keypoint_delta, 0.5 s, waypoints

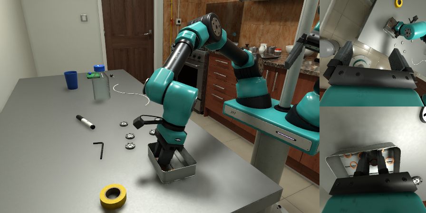R 10 387 527, -28 95 -10, -36 0 93, 22. L 334 104 447, -53 81 -23, -68 -26 68, 94. Camera 407, 0 39 92, 100 -1 0

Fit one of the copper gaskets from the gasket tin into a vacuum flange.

R500489500498500504502500496
